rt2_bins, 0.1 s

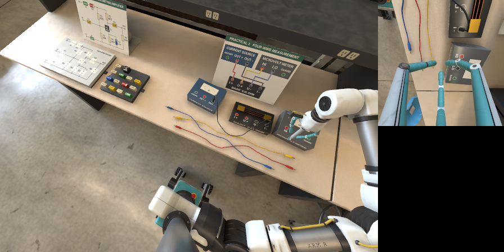R 588 -316 161, 2 -16 -99, 91 -41 9, 28, tips 0 -21 200, 17 10 200, -17 10 199. Base. Camera 160 19 849, 31 18 -93, 48 -88 -1

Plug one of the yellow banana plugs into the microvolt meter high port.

0 123 118 119 119 134 149 214 128 128 128 128 128 128 128 128 128 128 128 128
